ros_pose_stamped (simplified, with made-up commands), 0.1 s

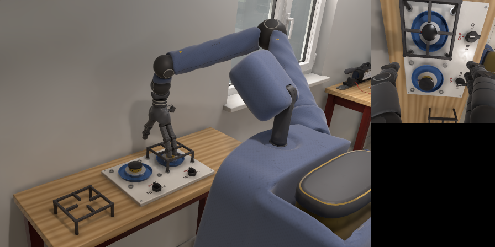R 731 -169 120, 1 0 -100, -100 -2 -1, 152, tips 0 -92 176, 15 90 178, -15 91 178. Base. Camera -396 716 871, 67 -62 -41, -66 -75 6
pose: {position: {x: 0.7309, y: -0.1695, z: 0.1201}, orientation: {x: -0.715, y: 0.699, z: -0.006, w: 0.003}}
gripper: {position: 0.1523}
thumb: {thumb_x: 0.0000, thumb_y: -0.0924, thumb_z: 0.1763}
index: {index_x: 0.0152, index_y: 0.0901, index_z: 0.1781}
middle: {middle_x: -0.0152, middle_y: 0.0908, middle_z: 0.1781}
base: {forward: 0.0000, left: 0.0000, turn_left: 0.000}

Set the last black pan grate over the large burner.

pose: {position: {x: 0.7158, y: -0.1067, z: 0.1227}, orientation: {x: -0.718, y: 0.696, z: 0.000, w: 0.003}}
thumb: {thumb_x: 0.0000, thumb_y: -0.0923, thumb_z: 0.1764}
index: {index_x: 0.0152, index_y: 0.0900, index_z: 0.1782}
middle: {middle_x: -0.0152, middle_y: 0.0907, middle_z: 0.1782}
base: {forward: 0.0000, left: -0.0001, turn_left: 0.000}
